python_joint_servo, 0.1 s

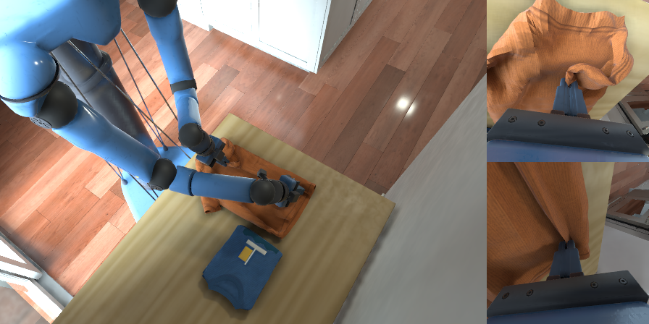R joints -16 27 72 29 -69 22, 650 56 24, 34 57 -75, 4 79 62, 2. L joints -47 -1 119 -23 -115 33, 364 28 29, 28 23 -93, 3 97 25, 4. Torso joints 601. Base. Camera 757 -416 1135, -26 38 -89, 87 49 -5
right.servo_j([-0.285, 0.466, 1.265, 0.505, -1.205, 0.391])
right.gripper.move(0.002)
left.servo_j([-0.825, -0.025, 2.084, -0.410, -2.001, 0.572])
left.gripper.move(0.004)
torso.move(0.601)
base.move(0.000, 0.000, 0.000)

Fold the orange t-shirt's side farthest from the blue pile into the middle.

right.servo_j([-0.285, 0.466, 1.264, 0.507, -1.204, 0.390])
right.gripper.move(0.022)
left.gripper.move(0.022)
